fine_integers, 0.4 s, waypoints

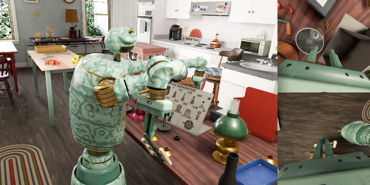R 273 -506 337, -11 -14 -98, -74 67 -1, 10. L 638 378 197, 0 1 -100, -53 -85 -1, 40. Base. Camera 239 -1184 709, -1 95 -32, 100 2 4
27257,-50603,33749,12147,-27257,1217,1007,63772,37753,19742,-30092,8707,25,3963,0,0,0

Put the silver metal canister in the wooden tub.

27233,-50619,33763,12150,-27267,1213,38,63780,37753,19063,-30046,8919,-65,3963,-2,-4,-2
